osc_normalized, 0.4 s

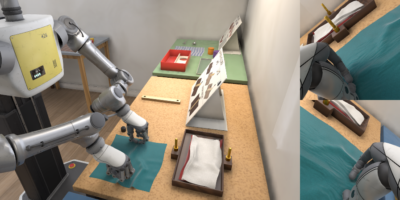R 536 -213 4, 1 1 -100, 100 -1 1, 12, tips 16 31 123, 18 70 124, 7 47 80, -11 43 72. L 538 -23 2, 1 0 -100, -100 2 -1, 0, tips 18 -42 121, 19 -60 122, 7 -47 73, -11 -45 65. Base. Camera 809 -685 627, -26 82 -50, 96 29 -3

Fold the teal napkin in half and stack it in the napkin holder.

[0.000, -0.005, 0.007, 0.000, 0.000, 0.000, 0.68, 0.004, 0.013, -0.006, -0.001, 0.000, 0.006, 0.000, 0.000, 0.000, 0.000, 0.000, 0.000, -0.001, 0.000, 0.012, 0.000, 0.000, 0.000, 1.00, 0.003, 0.006, 0.005, 0.000, 0.000, 0.000, 0.001, -0.001, 0.017, 0.000, 0.001, 0.007, 0.000, 0.000, 0.000]
